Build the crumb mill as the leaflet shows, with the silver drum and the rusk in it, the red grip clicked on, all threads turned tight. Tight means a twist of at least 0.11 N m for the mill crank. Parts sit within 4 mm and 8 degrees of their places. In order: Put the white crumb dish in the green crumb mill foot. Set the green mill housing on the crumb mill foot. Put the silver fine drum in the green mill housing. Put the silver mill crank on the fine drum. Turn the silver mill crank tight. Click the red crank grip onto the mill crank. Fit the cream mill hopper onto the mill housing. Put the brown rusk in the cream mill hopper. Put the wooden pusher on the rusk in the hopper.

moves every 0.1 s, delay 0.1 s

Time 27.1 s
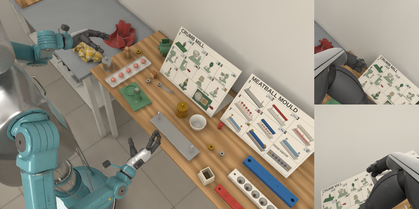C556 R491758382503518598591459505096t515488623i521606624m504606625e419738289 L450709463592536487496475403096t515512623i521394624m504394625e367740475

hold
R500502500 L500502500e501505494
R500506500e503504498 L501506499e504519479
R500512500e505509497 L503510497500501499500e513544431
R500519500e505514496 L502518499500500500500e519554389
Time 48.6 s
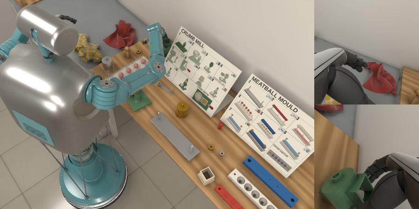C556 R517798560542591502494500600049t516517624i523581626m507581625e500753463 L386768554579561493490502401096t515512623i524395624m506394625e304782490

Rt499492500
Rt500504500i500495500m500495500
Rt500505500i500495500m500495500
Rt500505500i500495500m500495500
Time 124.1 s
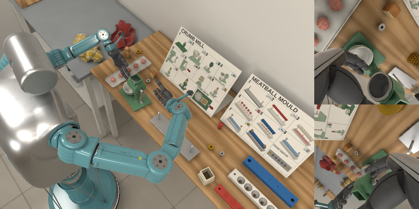C556 R508768453440486579504598521082t516499625i524594625m506597625e506739343 L466779491555501417498400498079t515500624i524406626m506406625e375772502

R531511490493498483500t499511500i500489500m500487500 L503455498507504497500t500495500i500504500m500505500
R531511489493499483500t500512500i500488500m500488500 L504464496512508495500t500495500i500504500m500505500
R532511489493499483500t500513500i500488500m500488500 L504477495515509494500i500504500
R532511489492499483500t500501500i499500500m501500500 L505488495516509493500t500497500i500501500m500501500
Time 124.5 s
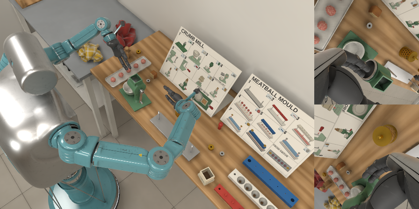C556 R521774448438508578528595512052t515514625i524579625m506581625e507736345 L467764490548511413491402483068t515494624i524411626m506412625e379765505

R531511490493499482500t500506499i500498500m500497500 L505495495515509493500t500492500i500503500m500504500
R530511490493499482500t500500499i500497500m500498500 L505498495515509493500t499500500i500501500m500501500
R531511490493499482500t500503500m500495500 L505498494516509493500t500502500m500499500
R531511490493499483500t500502500i500497500m500495500 L504498494516509493500m500498500
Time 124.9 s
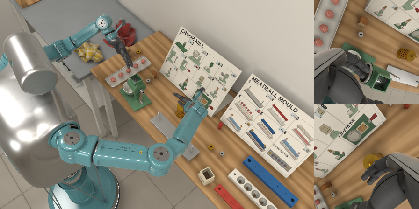C556 R534779444441532574551586503046t515516624i524577625m506578625e507733347 L469763488538526411478409464064t515492624i524413626m506414625e382762506

R531511490493499483500t500507500i500497500m500497500e501492506 L504498494516509494500
R530511491493499482500t501515498i499492499m500494499 L505499494516509494500
R530511491493499482500t500501500i500499500m500499500 L505498494515509493500
R530512490493499482500t500495500i500502500 L504498494515509493500
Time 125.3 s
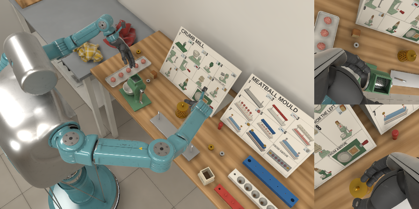C556 R547785440451552569571571497031t516526623i523571625m506573625e508731350 L470763485530543415465422448066t515494624i524413626m506413625e384760507

R530512489492499483500 L504498494516509493500
R530512490493499483500 L504498493516508494500
R530512491493499482500 L504499493515508494500
R530512490493499482500 L505498493515509493500
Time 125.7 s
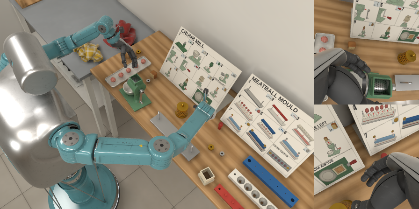C556 R560790435465570562586551492041t515519624i523575625m506574625e508731353 L472763483525559423451439437066t515494624i524413626m506413625e385758507

R529512490493499482500 L504498493515509493500
R529513490493499482500 L504498493516509493500
R530513491493499482500 L504499493516509493500
R529513491493499483500e499503512 L504499493515509494500
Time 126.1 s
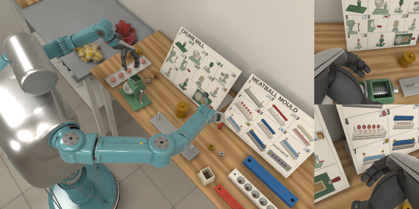C556 R573796431483582554596526490041t515519624i523575625m506574625e508733356 L474763481522573435437460433066t515494624i524413626m506413625e386756507

R527512491494499484500 L503498493515509494500
R525510492494500485500 L503498493515509493500
R520510493495500488500 L503500492516509493500
R515507495497500491500 L504500493516509494500
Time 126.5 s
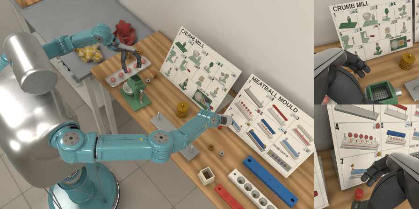C556 R584801427500588547599505490041t515519624i523575625m506574625e507735361 L475763478522584451426481435066t515494624i524413626m506413625e386755508

R508504497498500495500 L504501493514508494500
L503503494512507494500
L501507495509505496500
L500510497506503498500
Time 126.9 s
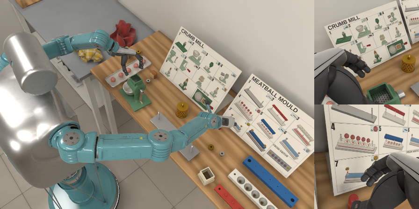C556 R586802426504589545600500490041t515519624i523575625m506574625e507736362 L476765476524590464419498441066t515494624i524413626m506413625e386756508

L500508499503502499500
L500504500
hold
hold
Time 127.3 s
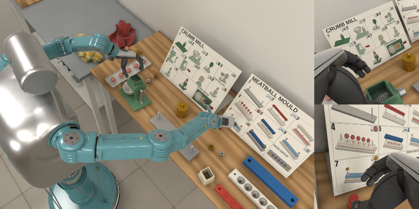C556 R586802426504589545599500490041t515519624i523575625m506574625e507736362 L476767476524591466418500443066t515494624i524413626m506413625e386757507

R501507502
R501514504t500502500i500498500m500498500
R501520506500500499500t500504500
R501521506t500501500m500499500
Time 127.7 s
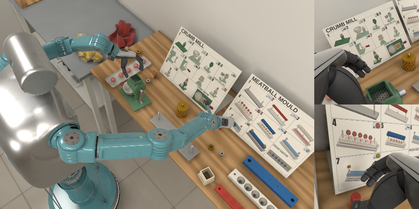C556 R587806428504589545600500490038t515520624i523573625m506573625e506740366 L476767476524591466418500443066t515494624i524413626m506413625e386757507

R501519505t500504500i500498500m500498500
R501515504t500509499i500495499m500495499
R500509502t500499500i501500500m500501500
R500503501t500496501
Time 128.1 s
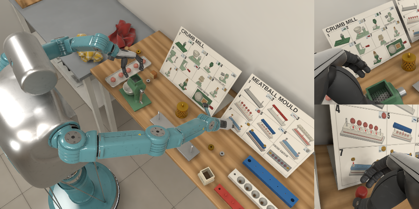C556 R587813430505589545599500490029t515526623i524570625m506570625e503745372 L476767476524591466418500443066t515494624i524413626m506413625e386757507

Ri500503501m500503501
Rt500501500i500498500m500498500
Rt500505500i500495500m500495500
Ri500494500
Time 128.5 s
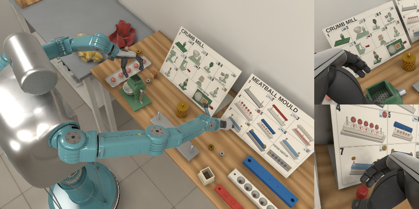C556 R587813429505589545599500490032t515523624i524570625m506570625e503745372 L476767476524591466418500443066t515494624i524413626m506413625e386757507

Rt500504500i500495500m500496500
Rt500504500i500495500m500496500
Rt500504500i500495500m500496500
Rt500504500i500495500m500496500
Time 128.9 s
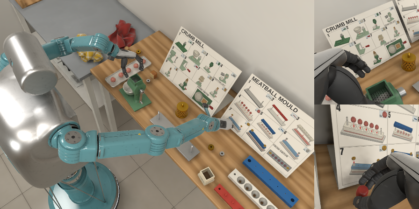C556 R587813429505589545599500490021t516528624i524563626m506565625e503745372 L476767476524591466418500443066t515494624i524413626m506413625e386757507

Rt500504500i500494500m500495500
Rt500499500i500494500m500495500
Rt500506498i499497499m500498499
Rt501518494i498494497m500495497
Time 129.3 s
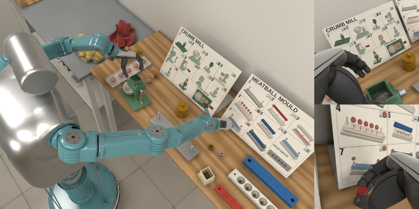C556 R587813429505589545599500490017t515528625i524559626m506562625e503745372 L476767476524591466418500443066t515494624i524413626m506413625e386757507

Rt503529489i497490495m499490495
Rt503529488i498487494m499488494
Rt503528489i498486494m499487494
Rm500487494
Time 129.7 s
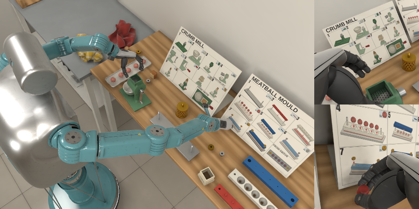C556 R587813429505589545599500490014t515532623i524559625m505562625e503745372 L476767476524591466418500443066t515494624i524413626m506413625e386757507

Ri497486495
hold
hold
R500488500
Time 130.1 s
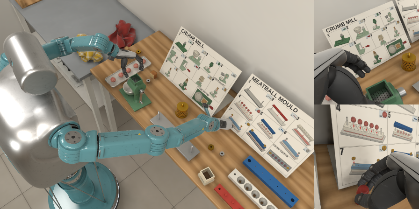C556 R587813429505589545599500490014t515532624i525559625m506562625e503745372 L476767476524591466418500443066t515494624i524413626m506413625e386757507

R500474500
R500459500
R498452500500500501500e509466479
R491450501502502504500e507465477
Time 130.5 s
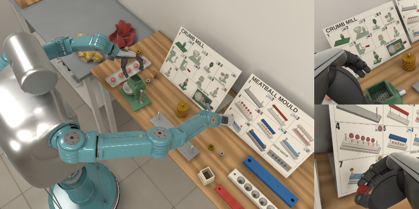C556 R587798430505589545599500490014t515532624i525559625m506562625e507735364 L476767476524591466418500443066t515494624i524413626m506413625e386757507

R483454502504505509500e504469478
R475466503505507513500
R470480503506508515500
R467492504506508516500
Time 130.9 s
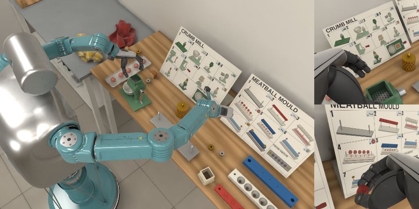C556 R577783431496586551597516481014t515532624i525559625m506562625e508725356 L476767476524591466418500443066t515494624i524413626m506413625e386757507

R467498504506508516500
R467501504506509516500
R467501504507509516500
R467502504507509516500
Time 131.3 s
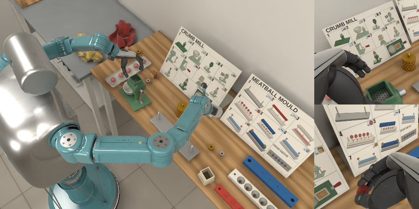C556 R563783433485579560588539472014t515532624i525559625m506562625e508724350 L476767476524591466418500443066t515494624i524413626m506413625e386757507

R467502504506509516500e499499490
R468501504506508516500e499497491
R468501504507508516500
R467501504507509516500
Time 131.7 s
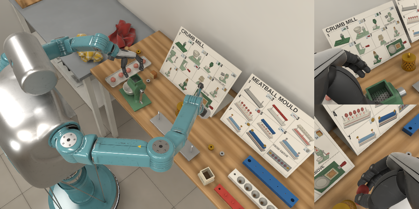C556 R549783435477568570573560466014t515532624i525559625m506562625e508723346 L476767476524591466418500443066t515494624i524413626m506413625e386757508

R466502504506509516500
R467502503506508516500
R467502503506508516500
R467501503507509516500
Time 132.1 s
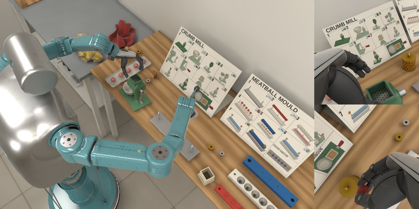C556 R535783436472555578552577464014t515532624i525559625m506562625e507725341 L476767476524591466418500443066t515494624i524413626m506413625e386757508

R466501504507509516500
R467502504506509516500
R466502504506508516500
R466501504507508516500e498502492
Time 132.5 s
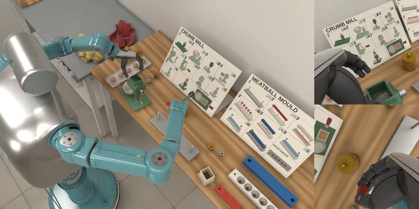C556 R521783438472541587528590466014t515532624i525559625m506562625e506727337 L476767476524591466418500443066t515494624i524413626m506413625e386757508

R466502504507509516500
R467501504506509515500
R466503504506508515500 L501501500t500497500i500502500m500503500
R465504504507508516500 L502508498i500501500m500501500
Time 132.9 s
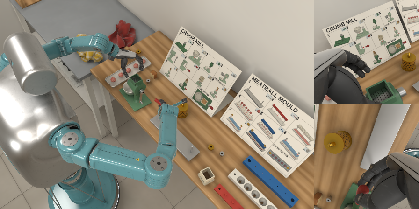C556 R507783440476527593504596473014t515532624i525559625m506562625e505729333 L476767476524591466418500443065t515493624i524413626m506413625e386757507

R466508503507509516500 L502515497t500492500i500503500m500504500
R469517503506508514500 L503519496499499500500t500499500i500499500m500501500
R472527503505507512500 L503520496t500494500i500503500m500504500
R482536503503504508500 L503519496t500502500i500501500m501500500e497506497
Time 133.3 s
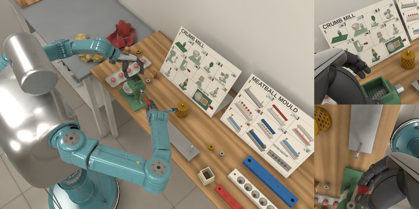C556 R494789442483515598481597482014t515532624i525559625m506562625e504734332 L478774474524591465418500442058t515488624i524415626m506416625e385761506

R492539502 L502515497m500499500
R499539502500500501500 L501509499m500499500
R501535505
R503526510 Lt500501500
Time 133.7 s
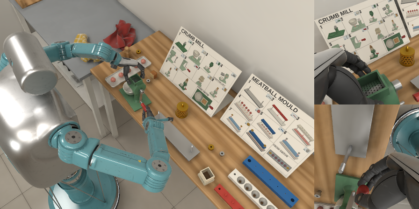C556 R492805443484513598477596484014t515532624i525559625m506562625e504742337 L478778474524591465418500442059t515490624i524416626m506416625e384762505

R503517512
R502509508
R501504503
hold
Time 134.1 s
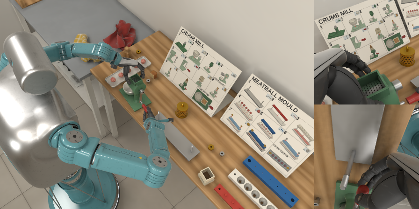C556 R493810447484513598478596483014t515532624i525559625m506562625e504745341 L478778474524591465418500442060t515490625i524416626m506416625e384762505

hold
Lt500497500i500502500m500503500
Lt500495500i500504500m500505500
Li500504500m500505500
Lt500496500i500505500m500505500
Lt500496500i500505500m500505500
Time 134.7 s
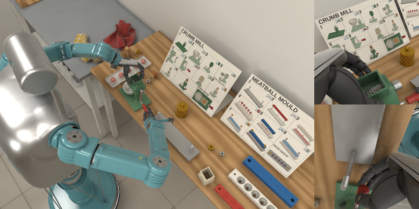C556 R493810446484513598478596483014t515532624i525559625m506562625e504745341 L478778474524591465418500442051t515486625i524420626m506421625e384762505

Lt500496500i500505500m500505500
Lt500496500i500506500m500505500
Lt500501500i500506500m500500499
L500503499t500490498i500505499m500505498
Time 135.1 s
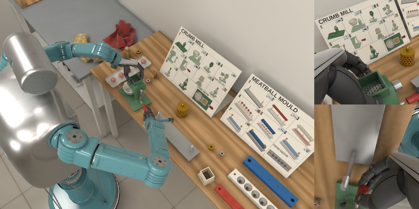C556 R493810447484513598478596483014t515532624i525559625m506562625e504745341 L478778474524591465419500442044t515484625i524425626m506425626e384762505

L500506499t501478495i499509498m500510497
L500508499t502469491i498514496m499514496
L500508500t502471492
L500509500t502471492i498516497m499515496
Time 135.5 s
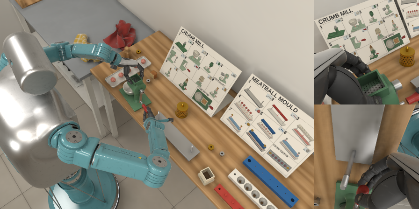C556 R493810446484513598478596483014t515532624i525559625m506562625e504745341 L478779474525590465418501442040t516481624i524426625m506426624e384762505

hold
L500509500500500501500
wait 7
R501500502
R501500504501498500500
R501500506
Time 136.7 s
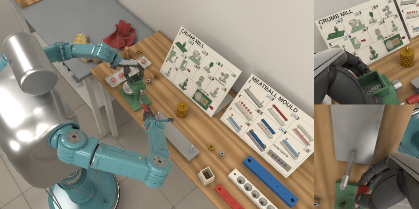C556 R493810447484513598478596483014t515532624i525559625m506562625e504745341 L478779474526590465418501442040t516481624i524426625m506426625e383763505

R500500505501498501500
R498500505
R498501505
R498500506
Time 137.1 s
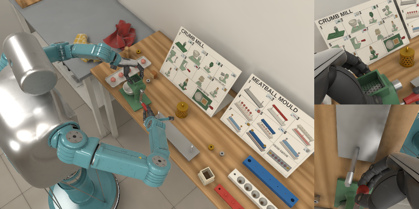C556 R492809449481512598477596484014t515532624i525559625m506562625e504746343 L478779474526590465418501442040t516481624i524426625m506426625e383763505

R498500505e502496507
R497500505
R497500505
R498500504t504527489i496485494
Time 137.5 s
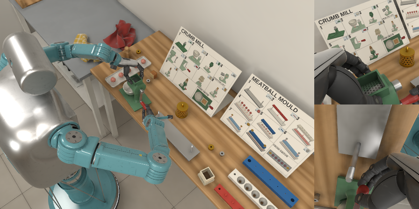C556 R491809451481512598478596484014t515532624i525559625m506562625e505745345 L478779474526590465418501442040t516481624i524426625m506426625e383762505

hold
hold
hold
R500500502 Lt501470492
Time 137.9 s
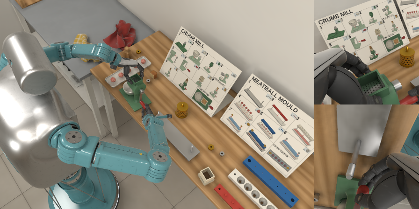C556 R491809451481512598478596484014t516532624i523559625m506562625e505745346 L478779474526590465418501442040t516481624i524426625m506426625e383762505

hold
R499500503
R499500503
R499500504
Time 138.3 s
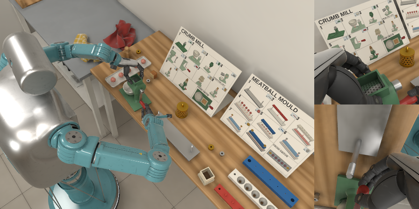C556 R490809452481512598478596484014t516532624i523559625m506562625e505745347 L478779474526590465418501442040t516481624i523426625m506426625e383762505

R499500503
R499500503
R498500504
R498500505
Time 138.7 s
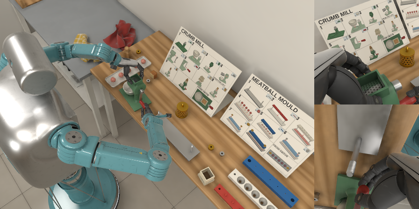C556 R490810452481512598478596484014t516532624i523559625m506562624e505745347 L478779474526590465418501442040t516481624i523426625m506426625e383762505

R498499505
R497499506t502527489i498485494 L499510500
R496499506500499500500
R496499507
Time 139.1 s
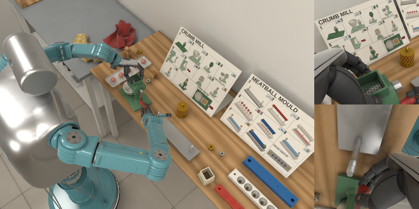C556 R490810453482512598478596484014t516532624i524559625m506562624e505745348 L478779474526590466418501442040t516481624i524426625m506426625e383762505

R496499507
R496499508
R495499509
R494499509
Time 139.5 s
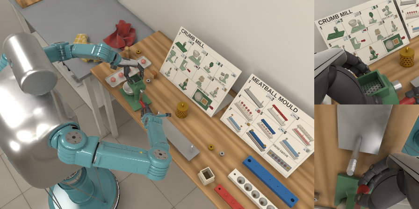C556 R489810453481512597478596483013t516532624i524559625m506562624e505745348 L479779473526590466418501443040t515481624i524426626m506426625e383762505

R494498509
R494498510 L499510501
Rt502527489i497486495
R500500502500500500500
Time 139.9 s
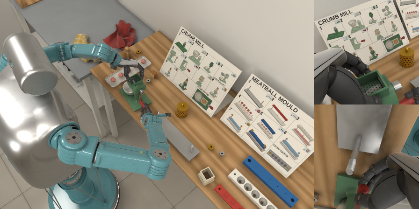C556 R489810453482513598478596483013t517532624i524560625m506562624e505745349 L479779473526590466418501443040t515481624i524426626m506426625e383762505

R500499502
hold
R499500503500499500500
hold
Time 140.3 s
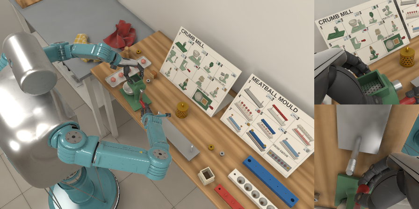C556 R489810453482513598478596484014t517532624i524560625m506562624e505745348 L478779474526590466418501442040t516481624i524426626m506426625e383762505

hold
R500499503
R500499502
R500499501
R501499501 Lt500470492m500514497
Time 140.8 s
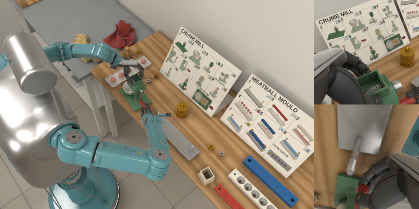C556 R490810453481513597478596483014t517532624i524560625m506562625e505745348 L478779474526590465418501442040t516481624i524426626m506426625e383762505

R503500503
R504500504
R505500504
R504500504
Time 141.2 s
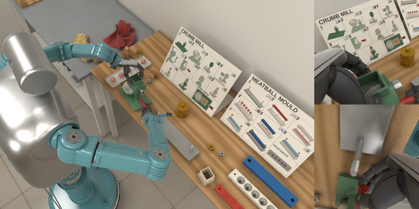C556 R491810454481513597478596483014t516533624i524560625m506563625e505745348 L478779474526590466418501442040t516481624i524426626m507426625e383762505

R503500503
hold
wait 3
R501501500
R502501499
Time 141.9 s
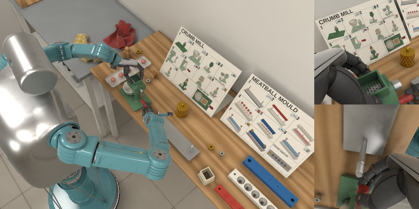C556 R492810454481512597478596484014t516533623i524560625m506563625e505746348 L478779474526590466418501442040t515481624i524426626m507426625e383762505

R502501499
R502501498
R502501498500500501500
R503501498t505527489m500486493
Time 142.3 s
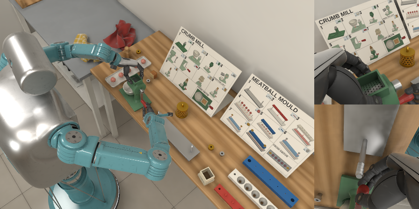C556 R492810453481512597478596484014t515533624i524559625m506563625e505746347 L478779474526590465418501442040t516481624i524426626m507426625e383762505

R503501498
R503501498
R501501501
R501501501
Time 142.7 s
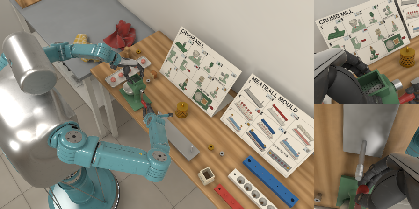C556 R492810453481512597478596484014t515532624i524559625m507563625e505746347 L478779474526590465418501442040t516481624i524426626m507426625e383762505

hold
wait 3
Rt503517494i498492497m499491496 L500507499t500482496i499510498m499509498
Rt501503499i500499499m500498499 L500506499t500497500i500502500m500502500
Rt500499500i500501500m500501500 Lt500501500i500499500m500499500
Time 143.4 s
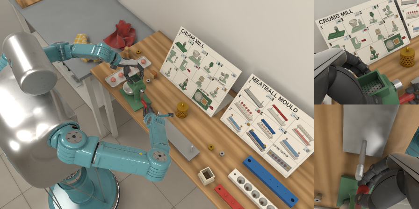C556 R492810453481512597478596484014t516532624i524559625m507563625e505746347 L478779474525590466418501442041t516481624i524426626m507426625e384762505

Rt500499500i500501500m500501500 Lt500501500i500498500m500498500
Rt500499500i500502500m500502500 L500503499t500501500i500498500m500498500
Rt500499500i500503500m500502500 Lt500502500i500498500m500498500
Rt500493500i500509500m500508500 Lt500507500i500494500m500494500
